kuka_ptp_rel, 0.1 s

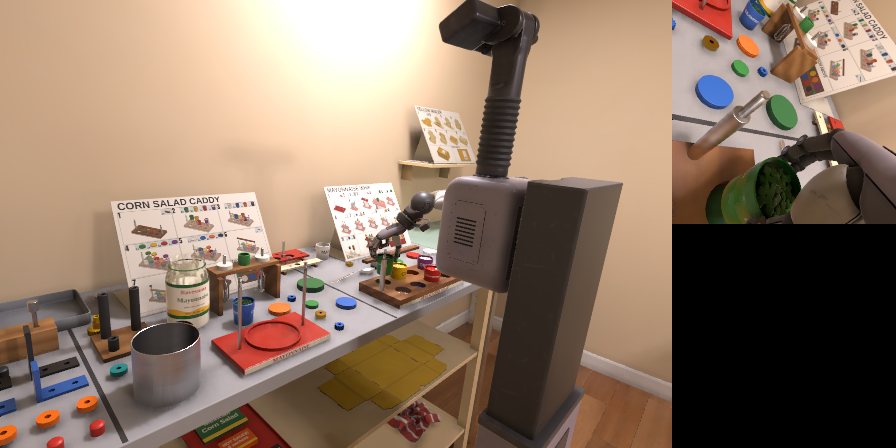R joints 99 78 70 134 -106 -45 15, 398 -129 957, 0 -1 -100, 70 71 -1, 47, tips 12 9 105, 20 69 105, 5 69 105, -9 36 47. Torso joints 810. Base. Camera -300 753 1317, 71 -67 -23, -68 -73 6

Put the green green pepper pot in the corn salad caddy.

PTP_REL {A1 -0.93, A2 -0.37, A3 -0.82, A4 -0.44, A5 -1.63, A6 1.17, A7 0.56}
GRIP(32.3)
